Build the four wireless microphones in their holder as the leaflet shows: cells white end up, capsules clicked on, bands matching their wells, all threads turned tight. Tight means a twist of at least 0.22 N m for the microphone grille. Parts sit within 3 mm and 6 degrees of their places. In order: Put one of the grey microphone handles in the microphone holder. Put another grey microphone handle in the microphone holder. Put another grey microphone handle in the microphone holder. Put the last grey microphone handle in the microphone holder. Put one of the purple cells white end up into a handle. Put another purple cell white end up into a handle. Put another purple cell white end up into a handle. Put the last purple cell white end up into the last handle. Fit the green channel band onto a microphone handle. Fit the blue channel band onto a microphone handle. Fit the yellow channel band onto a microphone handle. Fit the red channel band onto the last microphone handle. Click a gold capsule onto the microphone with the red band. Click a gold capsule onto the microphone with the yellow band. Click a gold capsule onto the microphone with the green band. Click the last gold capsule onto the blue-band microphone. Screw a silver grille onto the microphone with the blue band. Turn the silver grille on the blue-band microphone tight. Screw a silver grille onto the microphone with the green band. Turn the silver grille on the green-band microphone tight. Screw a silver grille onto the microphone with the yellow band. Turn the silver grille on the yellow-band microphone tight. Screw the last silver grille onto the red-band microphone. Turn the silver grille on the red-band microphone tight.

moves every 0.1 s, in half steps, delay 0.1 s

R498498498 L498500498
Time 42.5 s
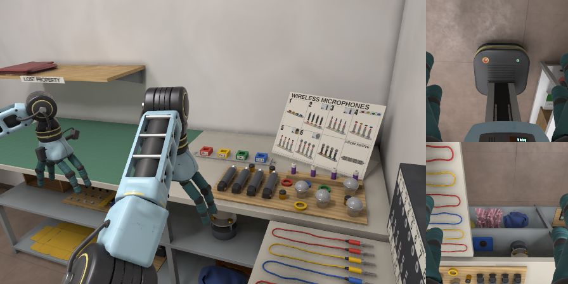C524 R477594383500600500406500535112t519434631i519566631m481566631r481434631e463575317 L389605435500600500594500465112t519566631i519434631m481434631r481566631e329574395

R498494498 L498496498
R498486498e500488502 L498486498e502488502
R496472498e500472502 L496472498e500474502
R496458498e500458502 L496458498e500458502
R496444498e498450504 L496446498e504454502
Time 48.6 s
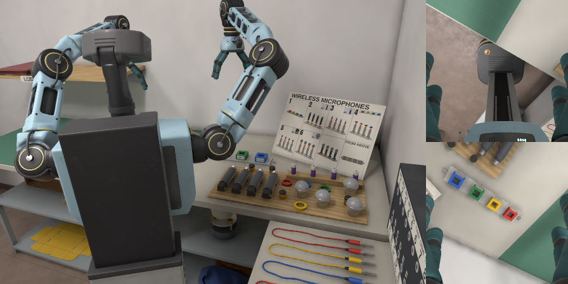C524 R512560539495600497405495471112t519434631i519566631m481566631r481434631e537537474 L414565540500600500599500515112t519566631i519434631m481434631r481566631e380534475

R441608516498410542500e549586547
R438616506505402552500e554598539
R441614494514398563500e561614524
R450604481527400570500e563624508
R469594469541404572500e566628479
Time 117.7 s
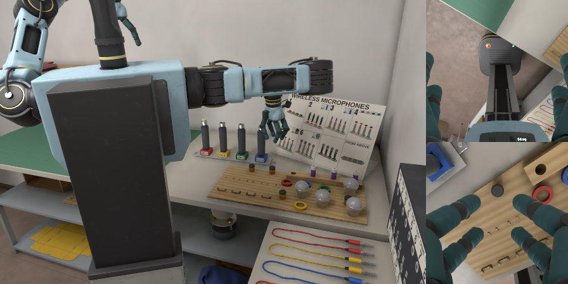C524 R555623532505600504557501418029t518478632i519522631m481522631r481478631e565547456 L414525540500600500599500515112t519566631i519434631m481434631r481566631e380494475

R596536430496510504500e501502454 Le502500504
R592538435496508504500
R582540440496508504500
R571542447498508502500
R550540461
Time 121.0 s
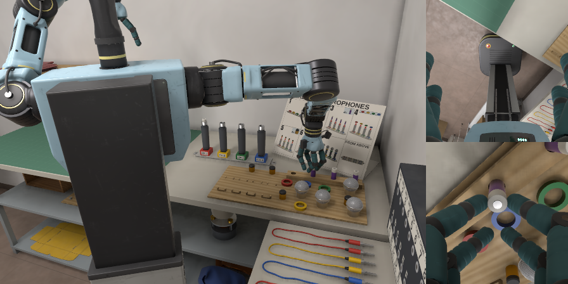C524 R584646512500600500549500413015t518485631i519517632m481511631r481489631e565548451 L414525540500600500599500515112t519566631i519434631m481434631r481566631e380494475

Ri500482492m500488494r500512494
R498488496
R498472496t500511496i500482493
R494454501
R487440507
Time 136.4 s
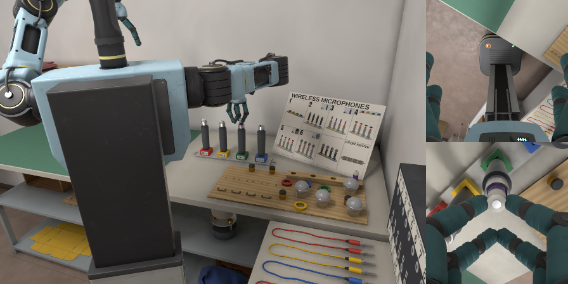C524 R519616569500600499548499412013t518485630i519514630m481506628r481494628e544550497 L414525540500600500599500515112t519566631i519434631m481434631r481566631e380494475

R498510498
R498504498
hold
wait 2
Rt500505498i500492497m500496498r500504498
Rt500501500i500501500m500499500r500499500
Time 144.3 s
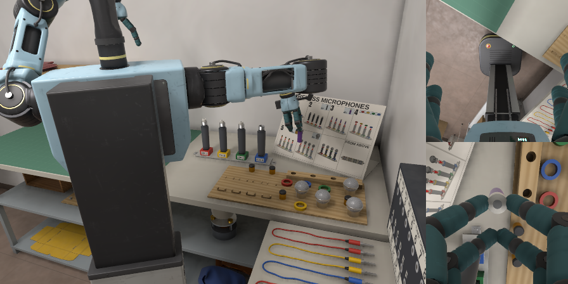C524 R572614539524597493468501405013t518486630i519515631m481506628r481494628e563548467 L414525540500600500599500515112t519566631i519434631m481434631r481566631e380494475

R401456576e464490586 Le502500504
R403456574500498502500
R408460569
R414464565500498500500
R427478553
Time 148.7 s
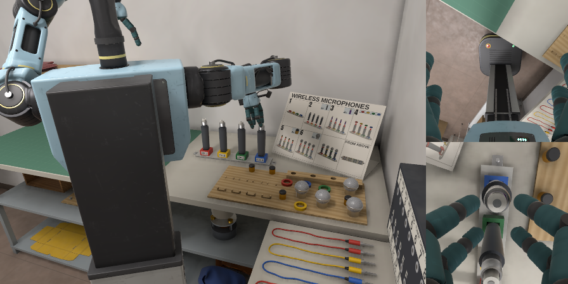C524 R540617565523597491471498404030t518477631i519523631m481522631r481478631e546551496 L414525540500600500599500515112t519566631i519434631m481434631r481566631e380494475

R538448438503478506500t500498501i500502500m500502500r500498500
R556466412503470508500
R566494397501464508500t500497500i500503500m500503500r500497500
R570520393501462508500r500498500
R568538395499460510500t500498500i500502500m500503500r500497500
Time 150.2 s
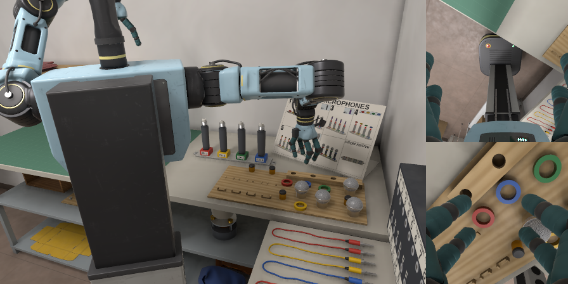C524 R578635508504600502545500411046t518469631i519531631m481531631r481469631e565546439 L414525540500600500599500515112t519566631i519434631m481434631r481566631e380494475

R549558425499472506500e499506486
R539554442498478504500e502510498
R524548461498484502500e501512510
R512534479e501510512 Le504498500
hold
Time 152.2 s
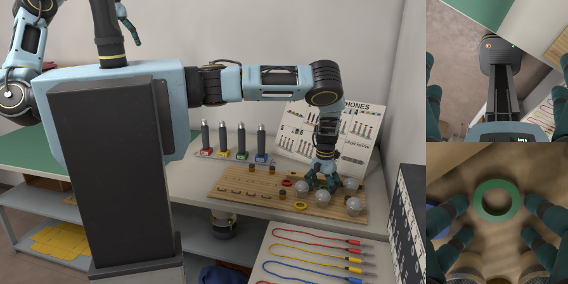C524 R589659492500600500564500423049t518467631i519532631m481533631r481468631e565549444 L414525540500600500599500515112t519566631i519434631m481434631r481566631e380494475

Rt500512500i500488500m500488500r500512500
Rt500505500i500495500m500495500r500505500
Rt500503498i500492497m500496498r500504498
Rt500507497i500485495m500491496r500509496
R498496498t500511496i500481494m500487495r500513495
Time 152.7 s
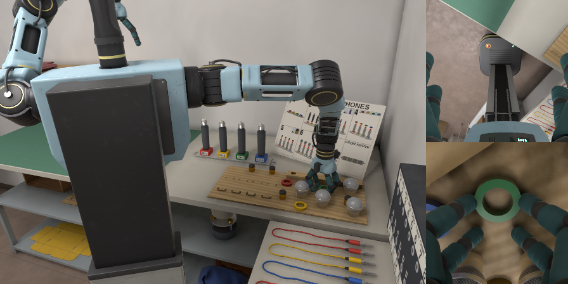C524 R589659492500600500564500423037t518474631i519527632m481522631r481478631e565549444 L414525540500600500599500515112t519566631i519434631m481434631r481566631e380494475

R498480500
R494462503t500514496i500480494m500491497r500509497
R481444514502498500500t500513497m500495499r500505499
R469434527504498502500
R454430545506496501500
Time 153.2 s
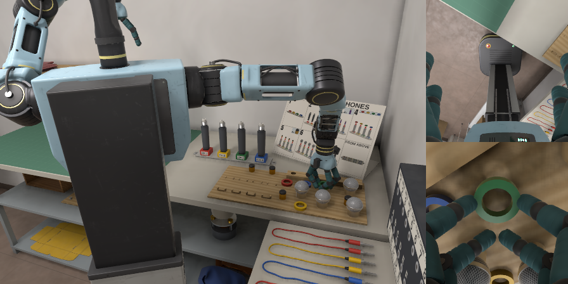C524 R588654493500600500564500423035t518475630i519526631m481508626r481492626e565547441 L414525540500600500599500515112t519566631i519434631m481434631r481566631e380494475

R443428558506496503500
R434430569506496503500
R429430575508496503500e501500506
R423430578508494503500e503508514
R423428580510494503500
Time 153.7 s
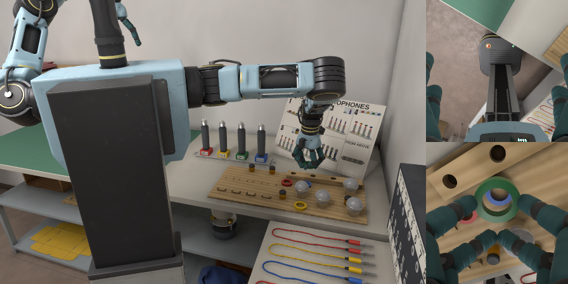C524 R576638507499600505566505425035t518475631i519526631m481508626r481493626e565544438 L414525540500600500599500515112t519566631i519434631m481434631r481566631e380494475

R421428580510494503500
R422432582510494503500
R420436582508494503500
R420438584509494505500
R418444586511494505500
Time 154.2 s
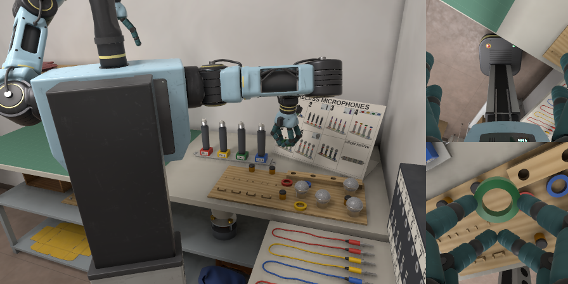C524 R559623525497599512569511429035t518475631i519526631m481508626r481493626e565546445 L414525540500600500599500515112t519566631i519434631m481434631r481566631e380494475

R416448587511494505500
R412456589510494503500
R412464591510494503500
R412474591510494503500
R414482589511496505500
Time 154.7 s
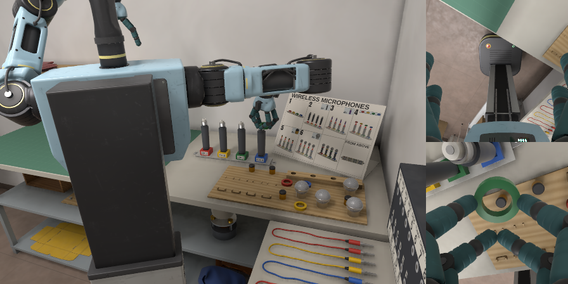C524 R540613546493598519572518433035t518475631i519526631m481508626r481493626e564547462 L414525540500600500599500515112t519566631i519434631m481434631r481566631e380494475

R418490584509496505500
R427496576508496503500
R445506556
R465514534506498501500
R481512514
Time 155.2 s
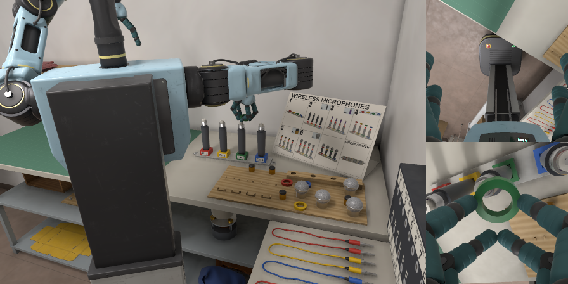C524 R523611564490597523574523437035t518475631i519526631m481508626r481493626e557549480 L414525540500600500599500515112t519566631i519434631m481434631r481566631e380493475

R492506503
hold
hold
hold
hold
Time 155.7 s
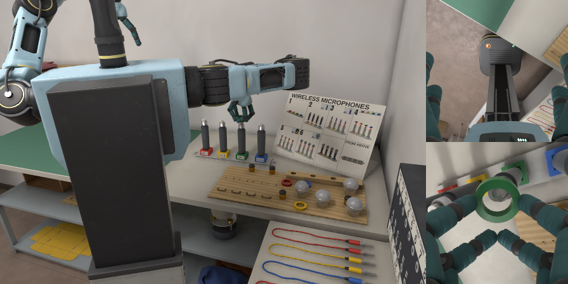C524 R521613566489596525574525437035t518475631i519526631m481508626r481493626e556549482 L414525540500600500599500515112t519566631i519434631m481434631r481566631e380493475

R500502498
R498504498498500500500
R498508498
R498508498
R498510498
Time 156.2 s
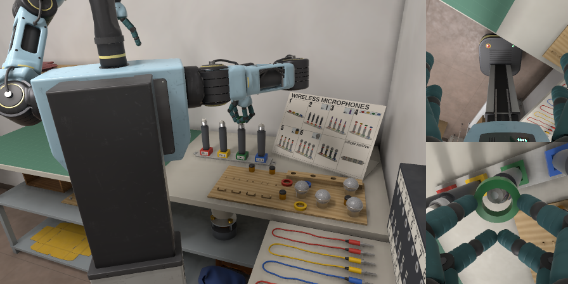C524 R521614566489596524574524437035t518475631i519526631m481508626r481493626e556550482 L414525540500600500599500515112t519566631i519434631m481434631r481566631e380493475

R498510498
R498510498
R498510498
R498508498
R498506498
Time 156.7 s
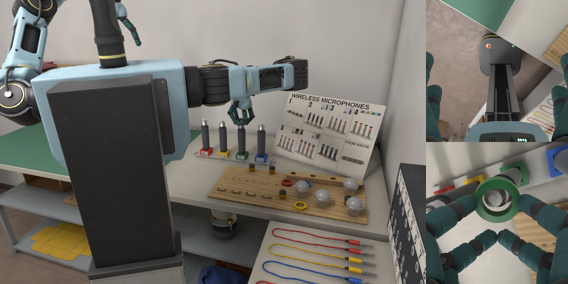C524 R521617567489596524574524437035t518475631i519526631m481508626r481493626e556550483 L414525540500600500599500515112t519566631i519434631m481434631r481566631e380493475

R498506498
R498506498
R498504498
R498502500
R496500502
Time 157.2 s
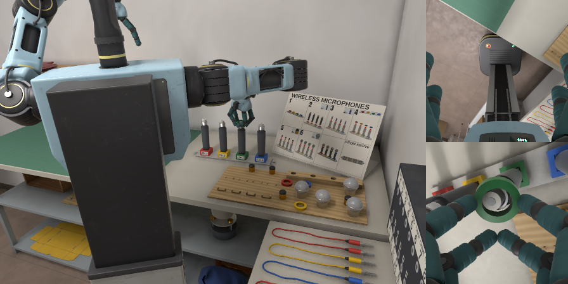C524 R520618567489596524574524437035t518475631i519526631m481508626r481493626e555551483 L414525540500600500599500515112t519566631i519434631m481434631r481566631e380493475

R496500502
R494498503
R494498505498500500500e493494513
R496498504489500495500
R496498504479500490500
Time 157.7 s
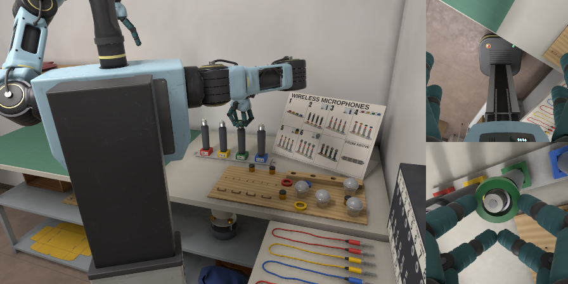C524 R520619568489597523574524437035t518475631i519526631m481508626r481493626e555551485 L414525540500600500599500515112t519566631i519434631m481434631r481566631e380494475

R496498504471500487500
R494498505469500487500
R494500503473500487500
R496500498479500490500
R498502496487500493500
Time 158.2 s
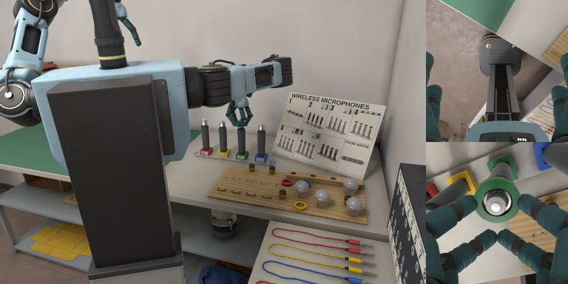C524 R520619569498600502575503434035t518475631i519526631m481508626r481493626e547550495 L414525540500600500599500515112t519566631i519434631m481434631r481566631e380494475

R499502494
R499504494
R499506494
R500508496
R500508496
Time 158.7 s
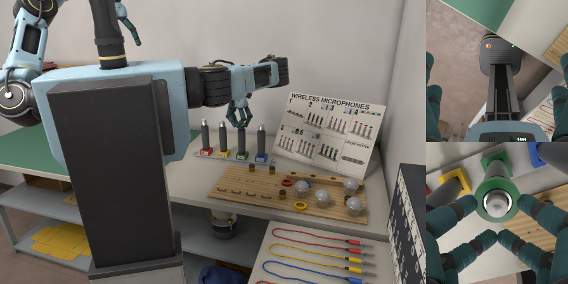C524 R520620568500600498575499434035t518475631i519526631m481508626r481493626e544551497 L414525540500600500599500515112t519566631i519434631m481434631r481566631e380494475

R500508496
R498510496
R498510498
R498510498
R498508498
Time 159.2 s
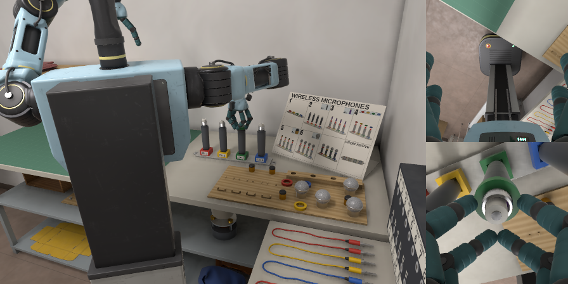C524 R520623568500600498575499434035t518475631i519526631m481508626r481493626e544551497 L414525540500600500599500515112t519566631i519434631m481434631r481566631e380494475

R498506496t500509498i500484496
Rt500503499i500495499
Rt500499500i500501500m500501500r500499500
Rt500497500i500503500m500503500r500497500
Rt500495500i500505500m500506501r500494501
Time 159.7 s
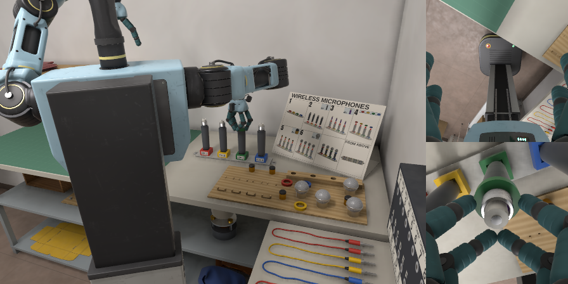C524 R520624568500600498575499434038t518474631i519527631m481508626r481492626e544552498 L414525540500600500599500515112t519566631i519434631m481434631r481566631e380494475

Rt500488500i500511500m500520504r500480504
Rt500491500i500508500m500521504r500479504
Rt500497500i500503500m500519503r500481503
Rr500488502
R500498498m500506501
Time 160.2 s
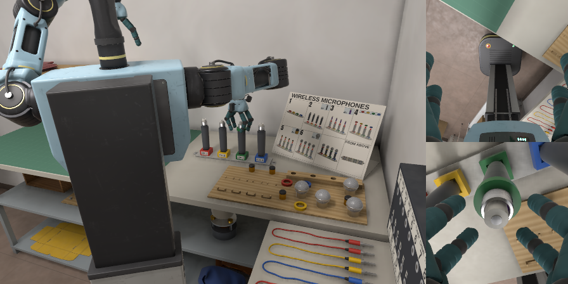C524 R520624568500600498575499434055t518464631i519536631m481530630r481471630e544552498 L414525540500600500599500515112t519566631i519434631m481434631r481566631e380494475

hold
Rr500498500
Rm500501500
Rm500501500
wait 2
R498480496
R498460496
R498440498
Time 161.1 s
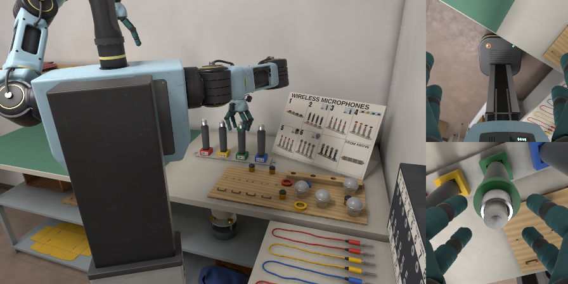C524 R520623568500600498575499434053t518465631i519535631m481534631r481466631e544552497 L414525540500600500599500515112t519566631i519434631m481434631r481566631e380494475

R500434496
R509436485500498500500
R521448470
R541472448500496500500
R555498426500494500500
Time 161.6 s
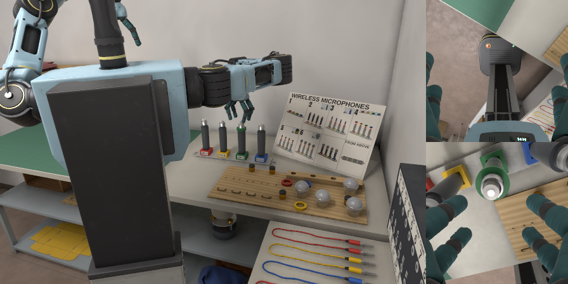C524 R521610566500600499576500434053t518465631i519535631m481534631r481465631e548548494 L414525540500600500599500515112t519566631i519434631m481434631r481566631e380494475

R568522411500492500500
R575534404
R577542400498494500500
R577544400498492500500t500501500i500498500m500498500r500502500
R577548400498492498500i500499500m500499500r500501500
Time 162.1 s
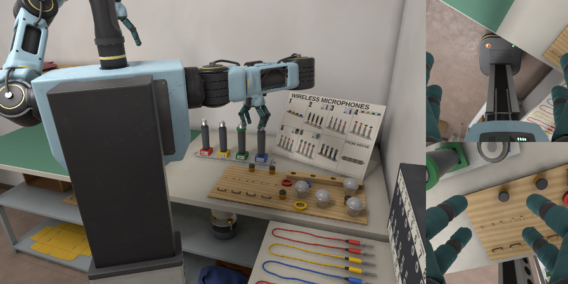C524 R537615548500600500578500438053t518465631i519535631m481534631r481465631e560548475 L414525540500600500599500515112t519566631i519434631m481434631r481566631e380494475

R577548400500492500500
R577552402500492500500
R577554402500492500500
R575558404500492498500e505496425 Le500502504
R573562406500494498500
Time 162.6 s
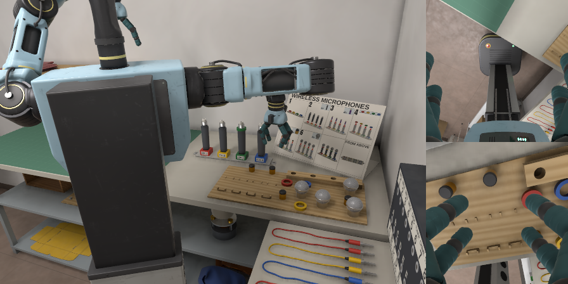C524 R554626527500600500582500443051t518466631i519534631m481533631r481466631e565547454 L414525540500600500599500515112t519566631i519434631m481434631r481566631e380494475

R569564409500494500500
R566566413500494500500t500501500i500498500m500498500r500502500
R561564422500494500500i500499500m500499500r500501500
R552564433500494498500m500500501
R536556452m500501500
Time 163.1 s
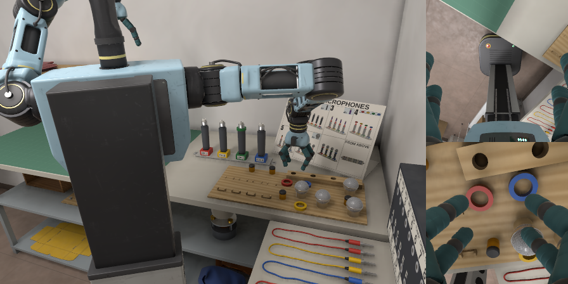C524 R570641507500600500585500448050t518467631i519533631m481533631r481467631e565546442 L414525540500600500599500515112t519566631i519434631m481434631r481566631e380494475

R521544472e503508506
R509526487
hold
R498500496502500500500
R498498498
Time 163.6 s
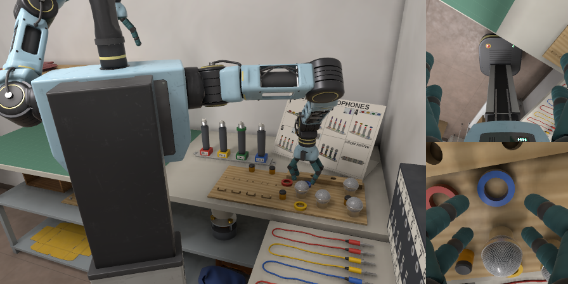C524 R576650501500600500586500449050t518467631i519533631m481533631r481467631e565546442 L414525540500600500599500515112t519566631i519434631m481434631r481566631e380495475

hold
R500502498
R498516498
R498532498
R496540498
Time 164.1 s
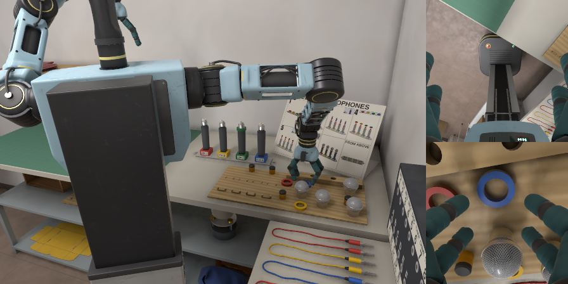C524 R576651501500600500586500449050t518467631i519533631m481533631r481467631e565547443 L414525540500600500599500515112t519566631i519434631m481434631r481566631e380495475

R498538498500500500500
R498528498
hold
hold
hold
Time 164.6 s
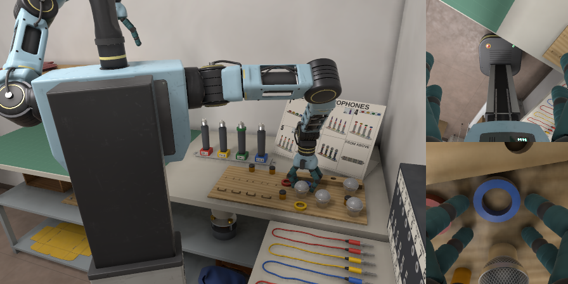C524 R575659501500600500586500449050t518467631i519533631m481533631r481467631e565548448 L414525540500600500599500515112t519566631i519434631m481434631r481566631e380494475

Rt500506500i500494500m500494500r500506500
Rt500512500i500488500m500488500r500512500
Rt500512500i500488500m500488500r500512500
Rt500507500i500492500r500508500
R498500498t500502499i500493498m500497499r500503499
Rt500506497i500486495m500492496r500508496
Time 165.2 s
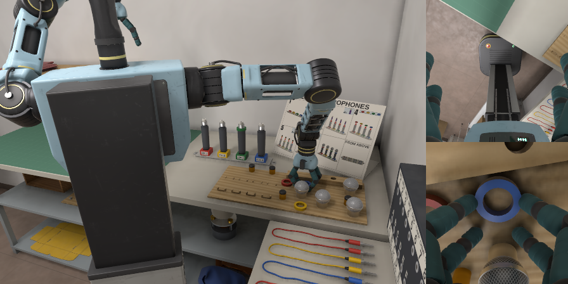C524 R575659501500600500586500449036t518475632i519527632m481522631r481478631e565548448 L414525540500600500599500515112t519566631i519434631m481434631r481566631e380494475

R498498498t500510496i500481493m500488495r500512495
R498480500i500482494
R496458502t500514496i500480494m500491497r500510497
R486438517502502498500t500514497m500495499r500505499
R475428533502504496500
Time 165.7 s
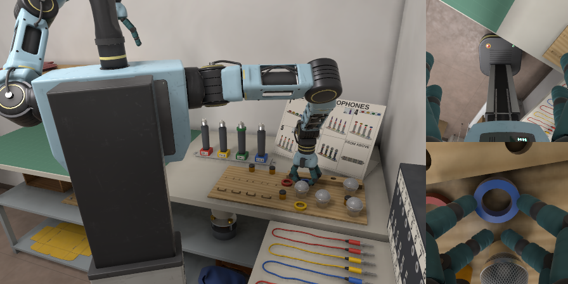C524 R575656501500600500586500449035t518475630i519525631m481511626r481490626e565547446 L414525540500600500599500515112t519566631i519434631m481434631r481566631e380495475

R463422554503504494500e501496490
R455420569505506491500e501502506
R448418582507508489500e502506522
R442416588507508489500e502506538
R441416590507508489500e501508550
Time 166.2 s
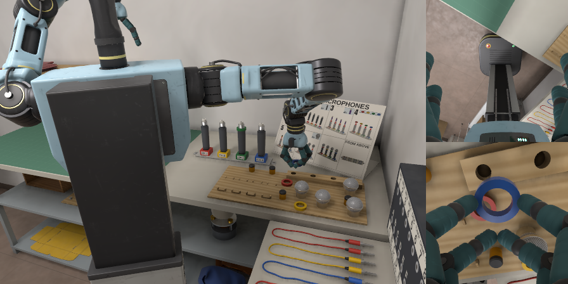C524 R568639514505600503584497446034t518475631i519526631m481508626r481492626e565546445 L414525540500600500599500515112t519566631i519434631m481434631r481566631e380494475

R439416592507508489500
R439418592507508489500
R441418590507510489500
R441418590505510489500
R441418590505508487500
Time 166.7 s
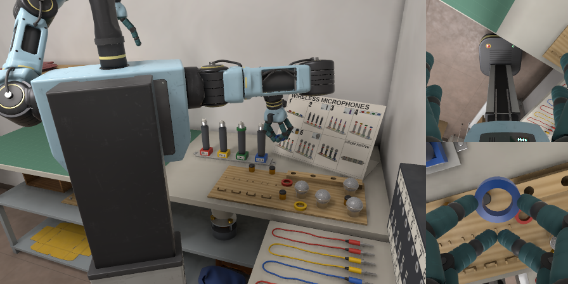C524 R555621534514599508580493440034t518475631i519526631m481508626r481492626e565548458 L414525540500600500599500515112t519566631i519434631m481434631r481566631e380494475

R440422586505508487500
R444428582507508489500
R451444571505506491500
R460466558505506491500
R473504537e478498544
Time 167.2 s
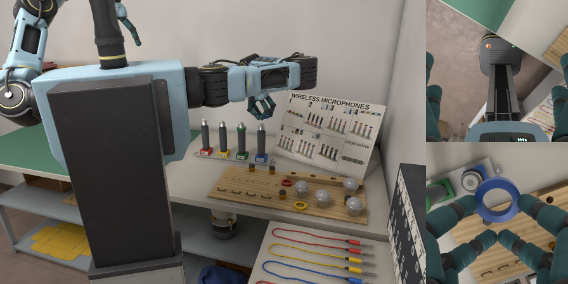C524 R543605554522597510575489435034t518475631i519526631m481508626r481492626e559547477 L414525540500600500599500515112t519566631i519434631m481434631r481566631e380494475

R485538515e488502523
R494554503
R500550496
R500530496
hold
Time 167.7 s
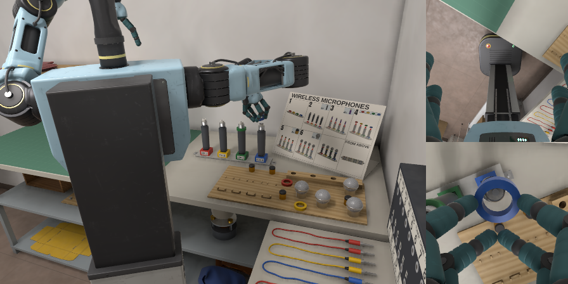C524 R539611559525596511574488433034t518475631i519526631m481508626r481492626e556548483 L414525540500600500599500515112t519566631i519434631m481434631r481566631e380494475

R498502498
hold
hold
hold
R496500496
R496504498
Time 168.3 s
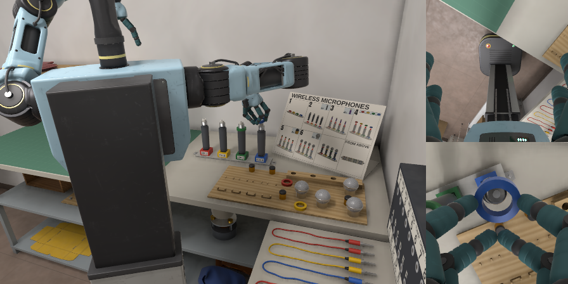C524 R539613559525596511574489433034t518475631i519526631m481508626r481492626e556548483 L414525540500600500599500515112t519566631i519434631m481434631r481566631e380494475

R496506498
R498508498
R498510498
R500510498
R500510498
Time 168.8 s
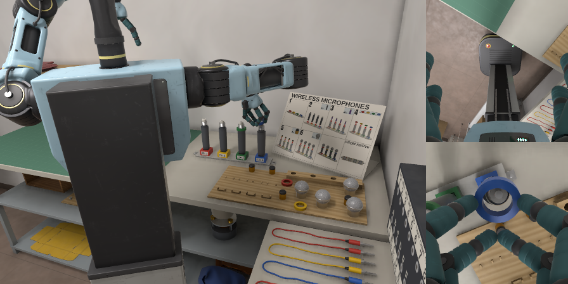C524 R539615559525596511574488433034t518475631i519526631m481508626r481492626e556549483 L414525540500600500599500515112t519566631i519434631m481434631r481566631e380494475

R500508498
R498508498
R498506496
R498506496
R500504496
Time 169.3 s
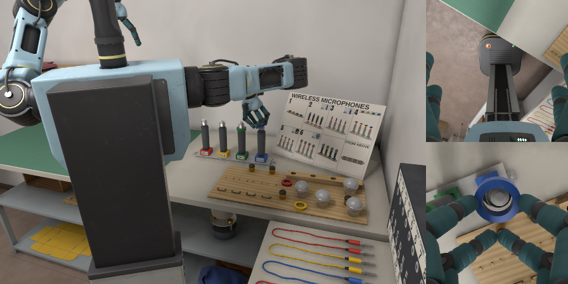C524 R539618559525596511574489433034t518475631i519526631m481508626r481492626e555549484 L414525540500600500599500515112t519566631i519434631m481434631r481566631e380494475

R500504498
R502502500
R502502500
R504500500
R504498500
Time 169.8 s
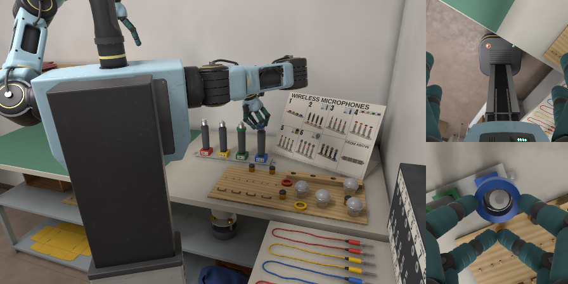C524 R540619559525596511574488433034t518475631i519526631m481508626r481492626e555550484 L414525540500600500599500515112t519566631i519434631m481434631r481566631e380494475

R506498499500500502500
R504496500495500513500
R504496500490500523500
R504494502487500529500
R504496502487500529500
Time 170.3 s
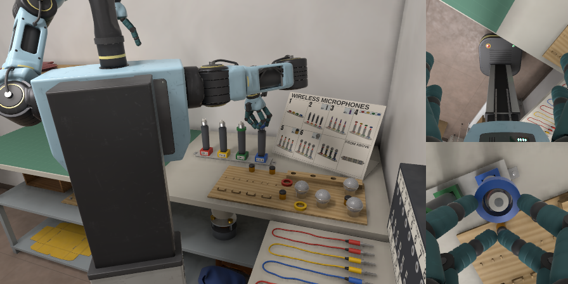C524 R541619560516598507575492434034t518475631i519526631m481508626r481492626e555550484 L414525540500600500599500515112t519566631i519434631m481434631r481566631e380494475

R502496500489500527500
R500498498492500521500
R498500498495500513500
R496504496
R496506496
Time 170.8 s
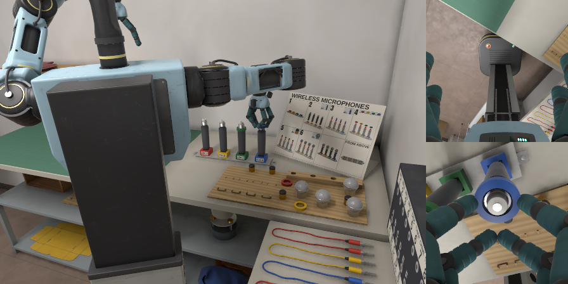C524 R541619560500600500575500434034t518475631i519526631m481508626r481492626e554550485 L414525540500600500599500515112t519566631i519434631m481434631r481566631e380494475

R496506496
R496506496
R498508496
R498508496
R498508498
